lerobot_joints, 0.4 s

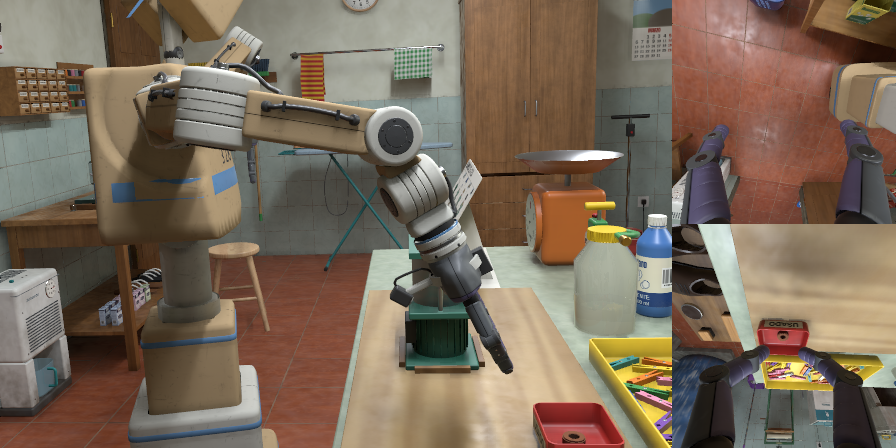R joints 105 80 -117 84 -53 -5 18, 427 -607 141, 43 -11 -90, 24 97 0, 33, tips 0 -25 146, 0 25 147. L joints -40 138 -81 78 49 42 -134, 166 713 232, 0 0 -100, 0 -100 0, 126, tips 0 75 146, 0 -74 147. Torso joints 538. Base. Camera 117 -1365 470, 14 97 -19, 99 -15 -5
{"right_j1.pos": 105.0, "right_j2.pos": 80.1, "right_j3.pos": -116.7, "right_j4.pos": 84.3, "right_j5.pos": -52.7, "right_j6.pos": -4.6, "right_j7.pos": 18.0, "right_grip.pos": 26, "right_thumb_x.pos": 0.0, "right_thumb_y.pos": -25.2, "right_thumb_z.pos": 146.0, "right_index_x.pos": 0.0, "right_index_y.pos": 24.6, "right_index_z.pos": 146.6, "left_j1.pos": -40.1, "left_j2.pos": 137.6, "left_j3.pos": -80.6, "left_j4.pos": 78.2, "left_j5.pos": 49.4, "left_j6.pos": 42.2, "left_j7.pos": -133.5, "left_grip.pos": 100, "left_thumb_x.pos": 0.0, "left_thumb_y.pos": 74.6, "left_thumb_z.pos": 146.0, "left_index_x.pos": 0.0, "left_index_y.pos": -74.1, "left_index_z.pos": 146.5, "t1.pos": 538.3, "forward.pos": 0.0, "left.pos": 0.0, "turn_left.pos": 0.0}

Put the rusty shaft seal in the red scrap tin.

{"done": true}
